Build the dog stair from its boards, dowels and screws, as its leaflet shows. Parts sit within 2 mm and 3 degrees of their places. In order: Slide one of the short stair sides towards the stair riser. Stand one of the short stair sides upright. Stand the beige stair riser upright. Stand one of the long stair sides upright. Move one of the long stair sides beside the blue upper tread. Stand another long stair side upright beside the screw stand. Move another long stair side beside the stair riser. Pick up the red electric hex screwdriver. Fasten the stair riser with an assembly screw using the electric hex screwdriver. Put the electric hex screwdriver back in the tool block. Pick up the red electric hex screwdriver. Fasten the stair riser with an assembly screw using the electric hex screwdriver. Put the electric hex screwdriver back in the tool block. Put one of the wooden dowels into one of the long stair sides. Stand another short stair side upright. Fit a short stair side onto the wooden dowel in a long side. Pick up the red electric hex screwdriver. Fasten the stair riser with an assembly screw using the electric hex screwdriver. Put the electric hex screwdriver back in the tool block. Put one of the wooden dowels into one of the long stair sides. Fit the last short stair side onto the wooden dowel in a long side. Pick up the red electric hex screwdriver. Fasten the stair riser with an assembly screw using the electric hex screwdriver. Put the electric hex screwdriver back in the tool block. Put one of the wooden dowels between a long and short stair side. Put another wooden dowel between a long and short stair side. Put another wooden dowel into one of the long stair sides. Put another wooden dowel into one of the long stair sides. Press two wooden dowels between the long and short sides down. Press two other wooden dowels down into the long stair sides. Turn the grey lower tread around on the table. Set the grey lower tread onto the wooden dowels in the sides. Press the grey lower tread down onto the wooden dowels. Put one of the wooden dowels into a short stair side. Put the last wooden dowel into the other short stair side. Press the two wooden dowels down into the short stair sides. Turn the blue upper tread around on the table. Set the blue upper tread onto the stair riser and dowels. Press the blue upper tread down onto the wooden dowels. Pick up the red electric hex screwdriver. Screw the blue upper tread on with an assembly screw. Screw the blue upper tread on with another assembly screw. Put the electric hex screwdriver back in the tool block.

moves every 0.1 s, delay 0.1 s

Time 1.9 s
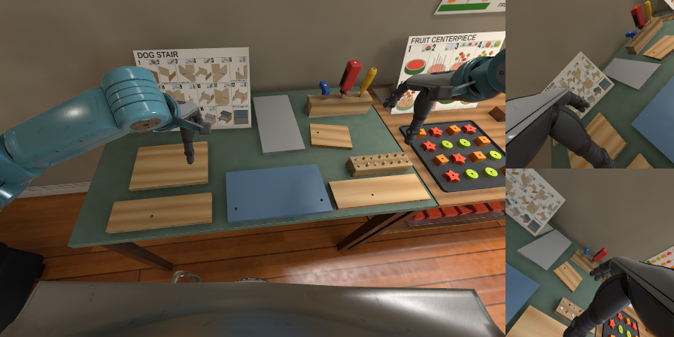C556 R587580338500600500501500600096t515488623i521606624m504606625e623572265 L469593334500600500499500400096t515512623i521394624m504394625e401565288

hold
R500503500 L500503500e502508499
R500510500e502508500 L500510500e506523498
R500519501e503515500 L500519500e508537498
R500525501e503520500 L500525501e509544497
R500528501e503522499 L500529501e509545496
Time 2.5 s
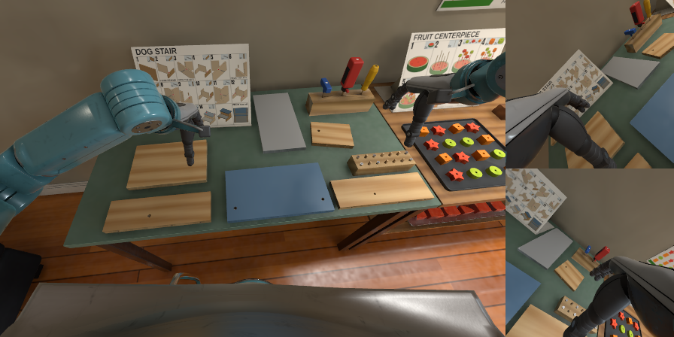C556 R587581337500600500501500600096t515488623i521606624m504606625e624570264 L469594333500600500499500400096t515512623i521394624m504394625e403568286

R500525500e503521500 L500525500e508540498
R500522499e504520501 L500522499e508537499
R500519500e504518502 L500519500e510537500
R500514500e504516504 L500515500e512535502
Re503508503 Le511524502
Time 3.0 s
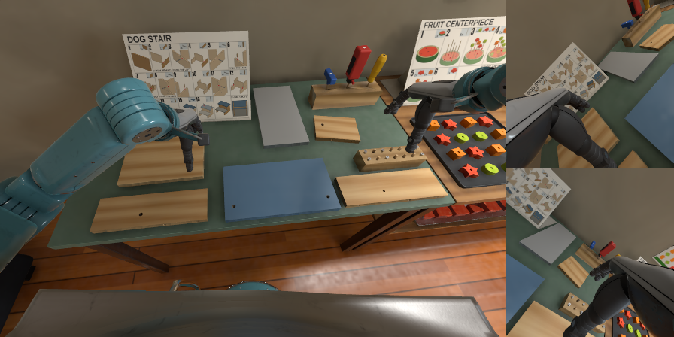C556 R587581333500600500501500600096t515488623i521606624m504606625e626569260 L469595330500600500499500400096t515512623i521394624m504394625e407578281

hold
hold
R500501499
hold
hold
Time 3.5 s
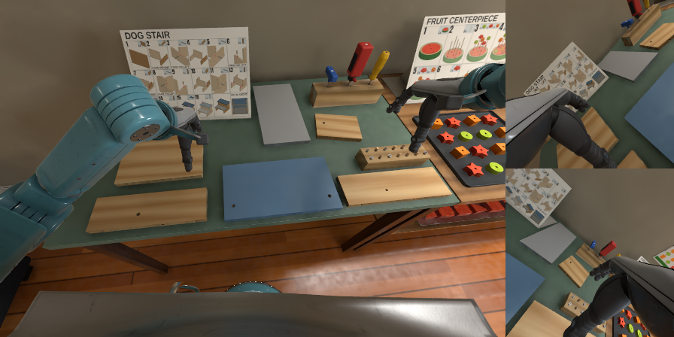C556 R587579332500600500501500600096t515488623i521606624m504606625e627569260 L469593329500600500499500400096t515512623i521394624m504394625e410582281

B499504502
B494515509
B488529517
B483541524
B480548528
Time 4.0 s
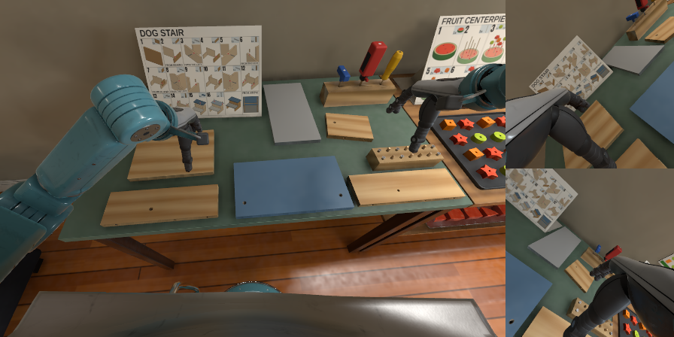C556 R587580332500600500501500600096t515488623i521606624m504606625e629569260 L469593329500600500499500400096t515512623i521394624m504394625e412582282

B480548528
B483542525
B488531519
B494517510
hold
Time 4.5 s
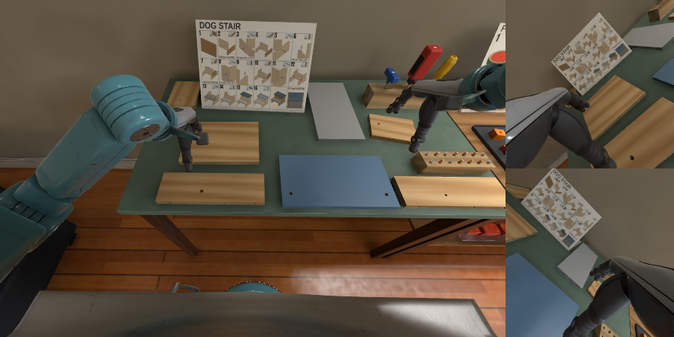C556 R588579332501600500501500600096t515488623i521606624m504606625e628569260 L469593329500600500499500400096t515512623i521394624m504394625e411582281

hold
hold
hold
hold
hold
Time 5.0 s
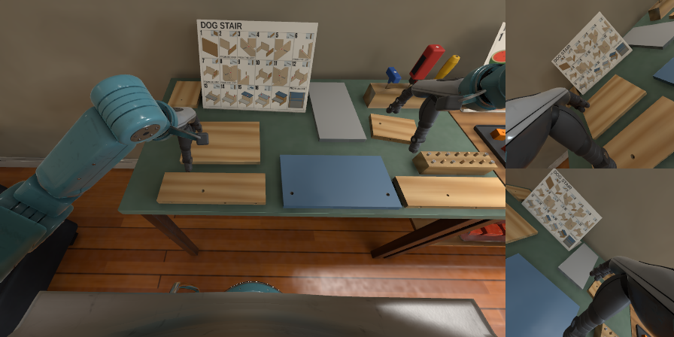C556 R587579332500600500501500600096t515488623i521606624m504606625e627569260 L469593329500600500499500400096t515512623i521394624m504394625e410582281

hold
B503502499
B512506495
B524512491
B535517487
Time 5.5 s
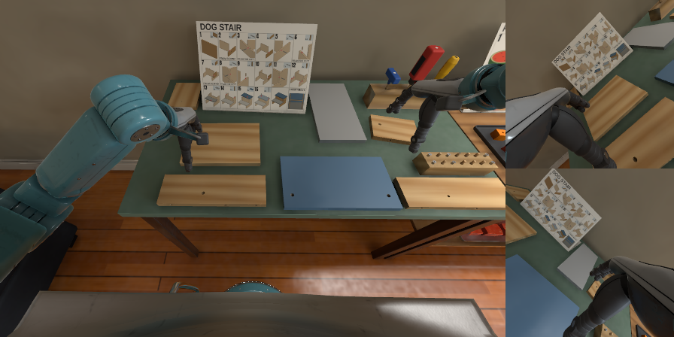C556 R587579333500600500501500600096t515488623i521606624m504606625e626569261 L469593329500600500499500400096t515512623i521394624m504394625e410582282

B544522484
B551525481
B555526479
B556527478
B554526479
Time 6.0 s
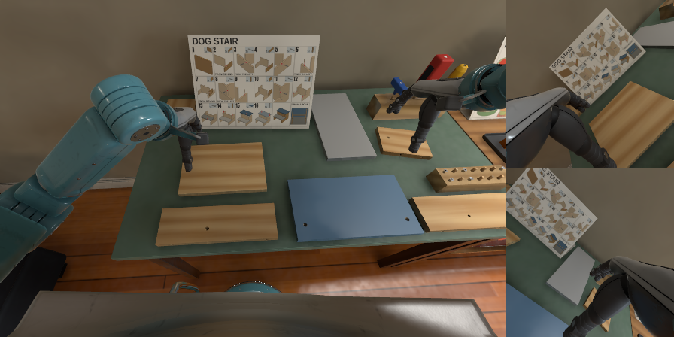C556 R587580332500600500501500600096t515488623i521606624m504606625e627569260 L469593329500600500499500400096t515512623i521394624m504394625e410582281

B550524481
B543521484
B534517487
B523512491
B511506495
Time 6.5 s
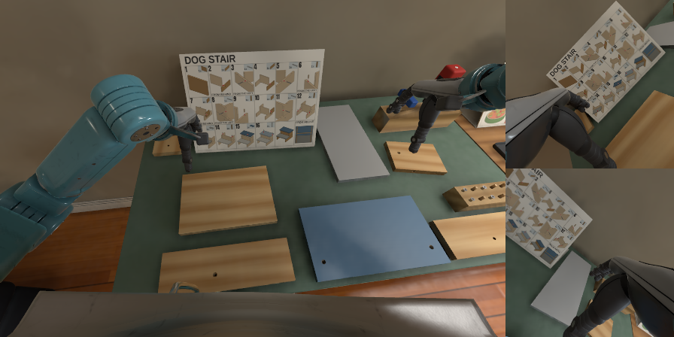C556 R587580332500600500501500600096t515488623i521606624m504606625e628569259 L469593329500600500499500400096t515512623i521394624m504394625e411582279

hold
hold
hold
hold
hold
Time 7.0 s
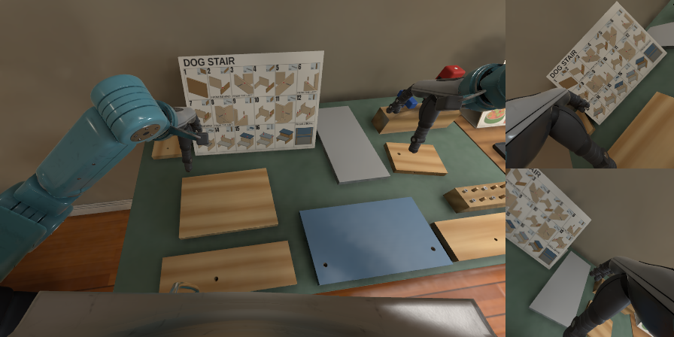C556 R587580332500600500501500600096t515488623i521606624m504606625e627569260 L469593329500600500499500400096t515512623i521394624m504394625e410582281

hold
hold
Lt500501499i500498499
Lt500508497i500491496m500495498
Lt499515492i500485491m500486492
Lt500520487i500478485m500484489
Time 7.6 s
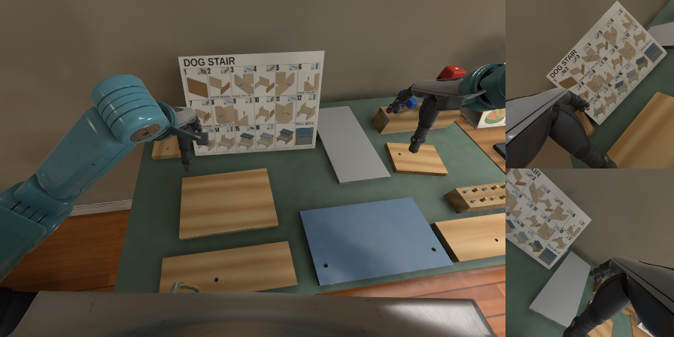C556 R587580332500600500501500600096t515488623i521606624m504606625e627569260 L469593329500600500499500400096t515516622i521391623m504391624e410582281

Lt501517486m500485488
Lt499510491i500489490
Lt500504495i500495494m500492493
Lm500495496
Lt500499500i500501501m500499500
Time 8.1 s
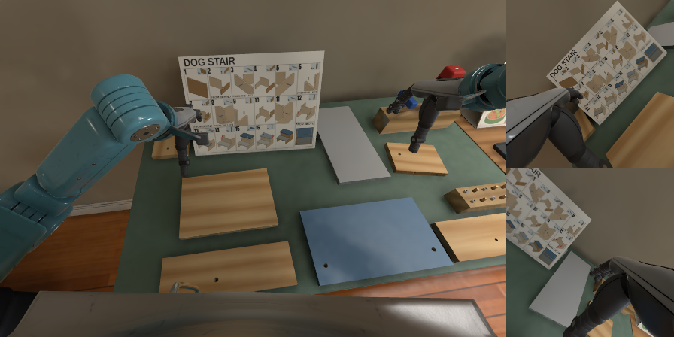C556 R587580332500600500501500600096t515488623i521606624m504606625e627569260 L469593329500600500499500400096t515536607i521371608m504372609e410582281

L493502503500503500500t500496504i500505504m500504504
L482506507501508501500t500496505i500506505
L471509512501513501500i500507505m500505504
L464511515501516501500t500497503m500505504
L460512516502517501500t500496502i500503502
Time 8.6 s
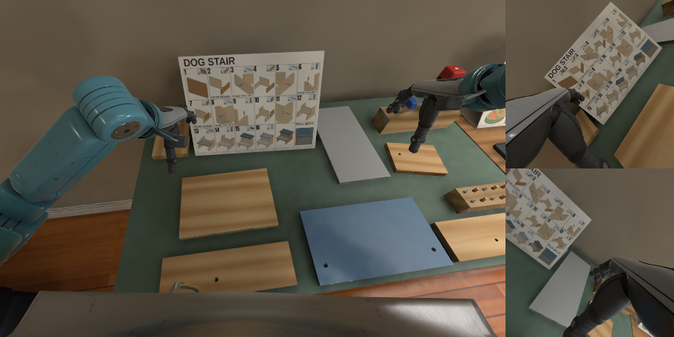C556 R587580332500600500501500600096t515488623i521606624m504606625e627569260 L458597333498600501483501402096t515531612i521378614m504377614e399579273

L459513516502518502500t500496502
L459512517502518502500t500499500m500501500
L460512517502518501500t500492504i500507503m500504501
L462513517502518501500t500499501i500499500m501500500
L465513517502518502500t500496503i500503502m500502501
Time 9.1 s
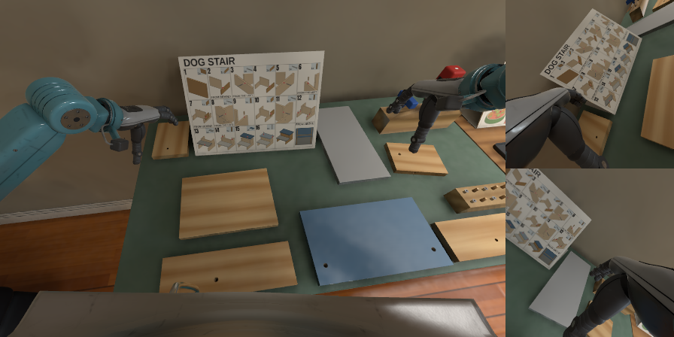C556 R587580332500600500501500600096t515488623i521606624m504606625e627569260 L439603341497600504455502411096t515525615i521383616m504381616e387572264

L471513517502518502500t500489505i500508503m500505501
L477513517502518502500t500503499i500499500m500499500
L483513517502519502500t500505497i500495498m500497499
L488513516502519502500i500493497
L493513516502518502500t500503498
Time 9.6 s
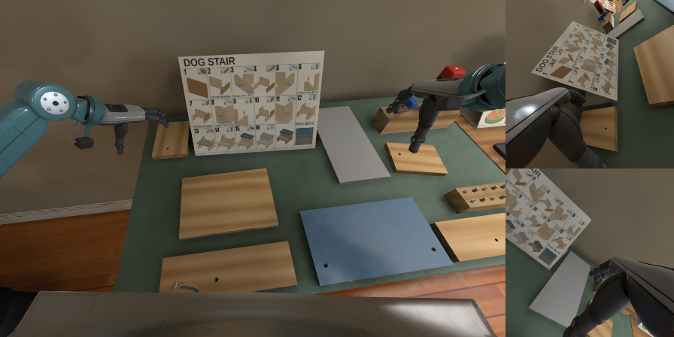C556 R587580332500600500501500600096t515488623i521606624m504606625e627569260 L427609350496600509428503431096t515525615i521381616m504380616e385569264

L497513516502518502500m500499500
L501512516502518502500
L503512516502519503500
L504513516502519503500
L504513516502518502500
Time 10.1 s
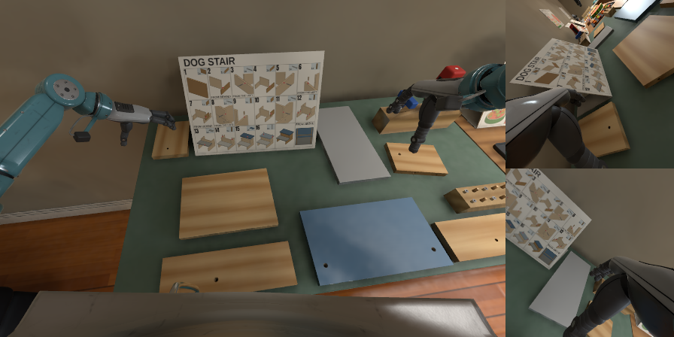C556 R587580332500600500501500600096t515488623i521606624m504606625e627569260 L426616359496599513409502458096t515527614i521379615m504378616e393571274

L504513516502518502500
L504512516502517502500
L503509512502513502500
L502504505
hold
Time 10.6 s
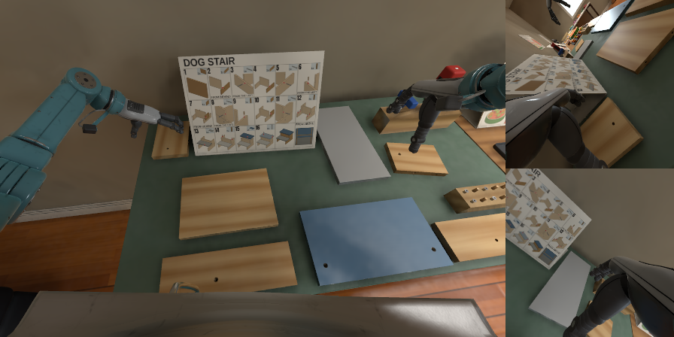C556 R587580332500600500501500600096t515488623i521606624m504606625e627569260 L428622366498599517401501485096t515527614i521379615m504378616e405569287

hold
hold
L502509501500501500500
L505518501500502500500
L506523501500502500500
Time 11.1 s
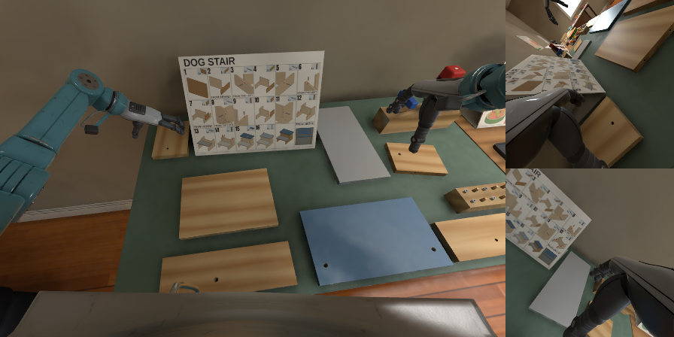C556 R587580332500600500501500600096t515488623i521606624m504606625e627569260 L429625366498599517401500486096t515527614i521379615m504378616e408570289

L507523501500502500500
L506522501
L506521501
L504518501
L502513500
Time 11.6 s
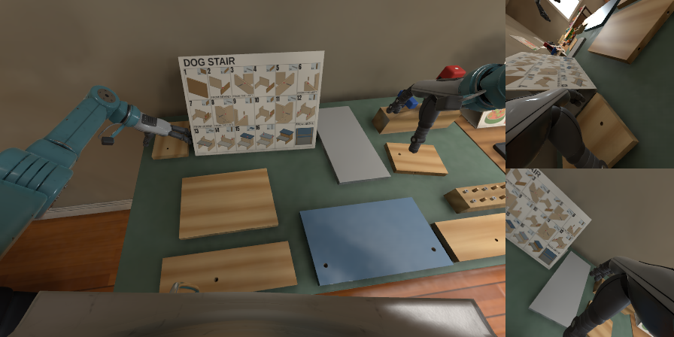C556 R587580332500600500501500600096t515488623i521606624m504606625e627569260 L432636366499599517401501488096t515527614i521379615m504378616e413572291

L501507500
hold
hold
hold
Lt500496503i500505504m500505504
Lt500495504
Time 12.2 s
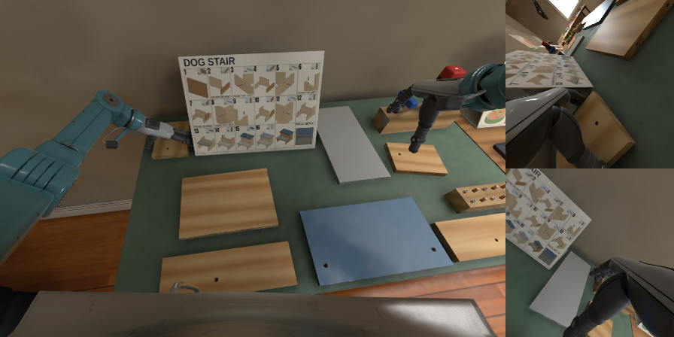C556 R587580332500600500501500600096t515488623i521606624m504606625e627569260 L432638367498599517401500488096t515526615i521380615m504379617e415572292

Lt500495503i500506504m500506504
Li500507504m500506503
Li500503502m500506503
Lt500499500i500501500m500505503
Lt500497502m500504503
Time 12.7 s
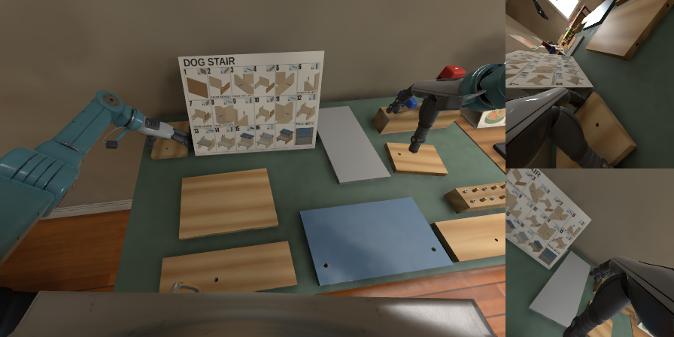C556 R587580332500600500501500600096t515488623i521606624m504606625e627569260 L432638367498599517401500488096t515521618i521386620m504388622e415572292

Lm500499500
Lm500499499
Lt500498500i500503501m500503500
Lt500494502i500506503m500507502
Lt500490503i500508503m500508502
hold
Lt500488504i500507503m500508502
hold
Lt500489503
hold
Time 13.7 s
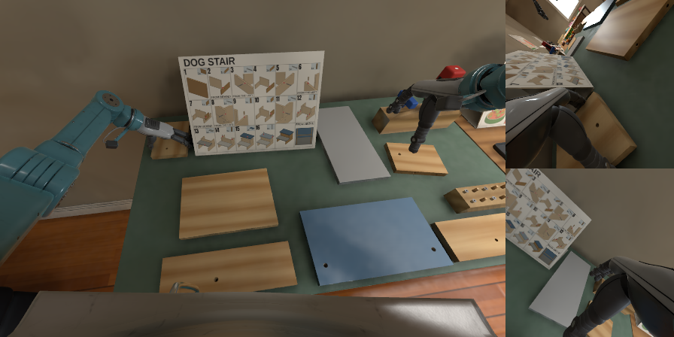C556 R587580332500600500501500600096t515488623i521606624m504606625e627569260 L432638367498599517401501488096t515518620i521388621m504389624e415572292

L499501499
L495501494
L491501488499499501500
L490501480500497501500
L493501475500495500500
L496501471500494500500e467511464
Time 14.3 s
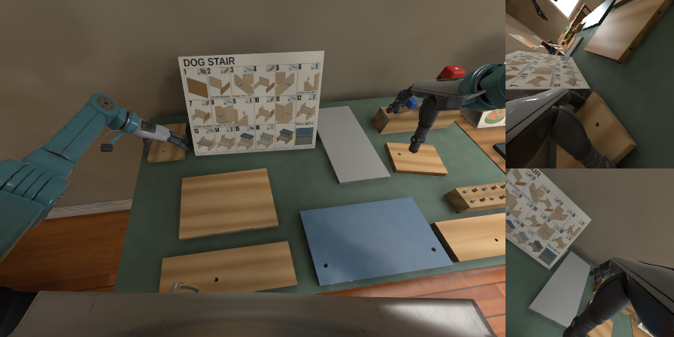C556 R587580332500600500501500600096t515488623i521606624m504606625e627569260 L430638362498599517401500486096t516517620i521387621m504389624e409575286

L498501472500492500500
L500501475499491500500
L501501480499490500500
L502501486500489500500t499492502i500509503m500510502
L501501490500489500500
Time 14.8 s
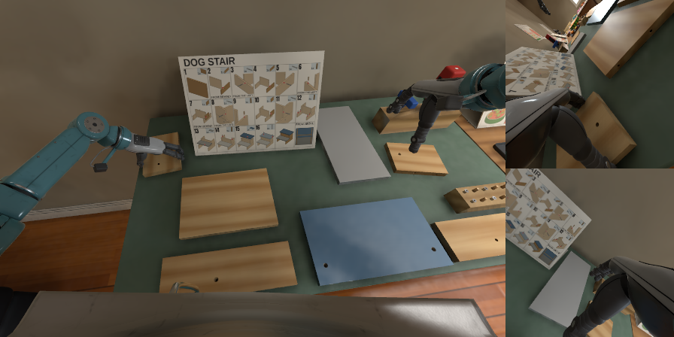C556 R587579332500600500501500600096t515488623i521606624m504606625e627569260 L429638349495599516404500472096t516517620i521387620m504389624e396579269

L501501492500489500500
L502501494500489500500
L502501495500488500500
L502501496499488500500
L502500497499489500500
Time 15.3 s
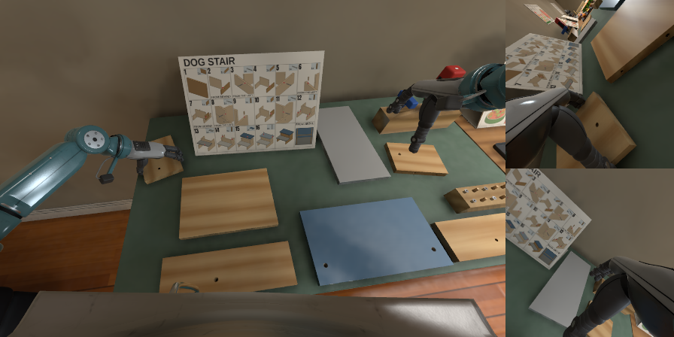C556 R587579332500600500501500600096t515488623i521606624m504606625e627569260 L429638346492598515412500453096t515517620i521388620m504389624e391579262

L502501498500489500500
L501501498500488500500
L501501498500488500500
L502501498500489500500
L502501498500489500500
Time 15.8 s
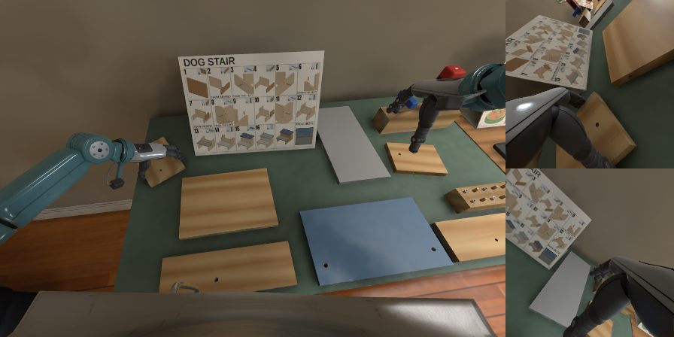C556 R587579332500600500501500600096t515488623i521606624m504606625e627569260 L430638344489599513425500434096t515517620i521388620m504389624e390580258

L502501498500488500500
L502501498500488500500
L502501497500489500500
L502501497500489500500
L502501496500488500500
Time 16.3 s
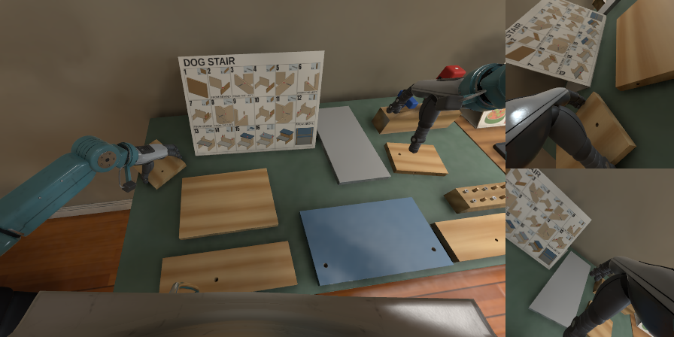C556 R587579332500600500501500600096t515488623i521606624m504606625e627569260 L431638343487599511438501422096t515517620i521388620m504389624e391582256

L502500496500488500500
L503501496500488500500
L502501496500489500500
L502501496499489500500
L502501496500489500500
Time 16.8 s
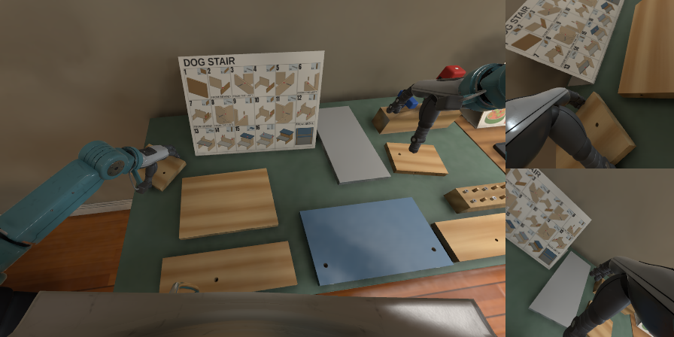C556 R587579332500600500501500600096t515488623i521606624m504606625e627569260 L432638341485599508456501410096t515517620i521388620m504389624e393586253

L502501495500488501500
L502501495500488501500
L502501495500489500500
L502501495500489500500
L502501494499488500500t499493502m501511502
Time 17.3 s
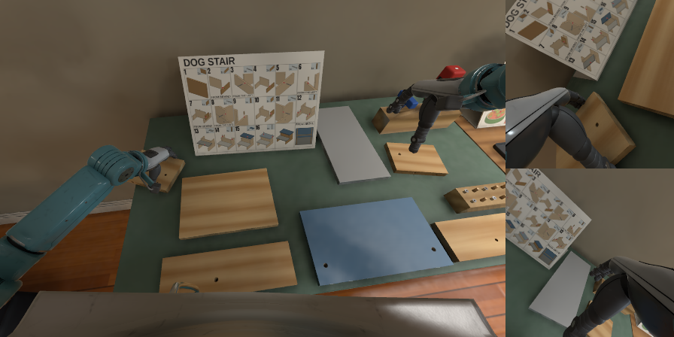C556 R587579332500600500501500600096t515488623i521606624m504606625e627569260 L433638339484599505475501403096t515517620i521388620m504389624e397591251

L503501494499488500500
L502501494500489500500
L502501494500489500500
L502501495499489501500e508506500
L502501495499489501500
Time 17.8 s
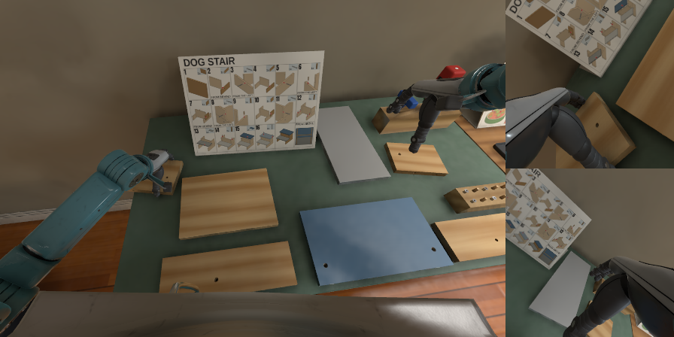C556 R587579332500600500501500600096t515488623i521606624m504606625e627569260 L434638336484599501495501400096t514518620i521388621m505389624e402595249

L502501495500488500500t501493502m500510502
L502501495500489500500
L501501496499493500500
hold
hold
